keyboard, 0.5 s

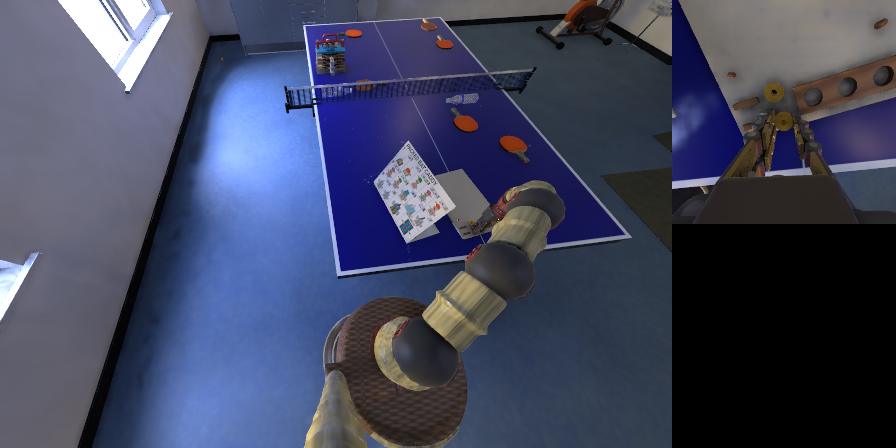R 715 1001 531, 0 100 0, 100 0 5, 25. Base. Head -3 60. Camera 1039, 0 87 49, 100 0 0

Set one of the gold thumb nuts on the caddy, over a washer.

> r15 x25
